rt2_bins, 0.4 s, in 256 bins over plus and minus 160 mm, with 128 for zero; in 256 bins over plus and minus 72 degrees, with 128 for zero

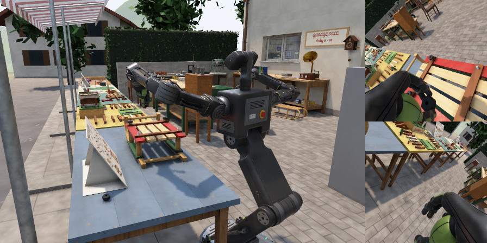R 383 -379 272, 1 0 -100, 99 10 1, 42, tips 15 18 124, 24 75 125, 6 75 125, -10 40 66, -22 39 60. L 357 449 327, 0 0 -100, -68 73 0, 24, tips 15 -26 124, 24 -65 125, 6 -66 125, -10 -43 56, -22 -42 51. Base. Camera -894 1112 592, 78 -58 -25, -60 -80 0

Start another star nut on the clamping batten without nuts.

0 128 128 128 128 128 128 144 128 128 128 128 128 128 128 128 128 128 128 128 128 128 128 109 81 128 128 128 99 230 128 128 128 128 128 128 128 128 128 128 128 128 128 128 128 128 128 128
